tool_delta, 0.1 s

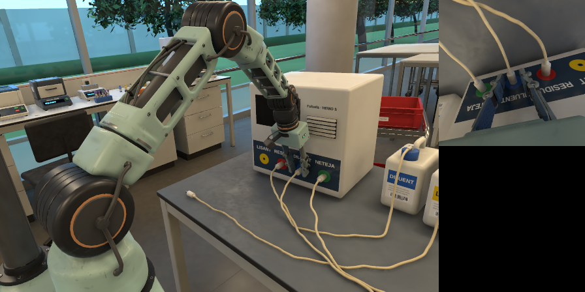R 228 442 872, 24 94 26, -70 -1 71, 37. Base. Camera 532, -3 36 93, 100 8 0

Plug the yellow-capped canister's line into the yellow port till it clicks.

R505501483 B500500500
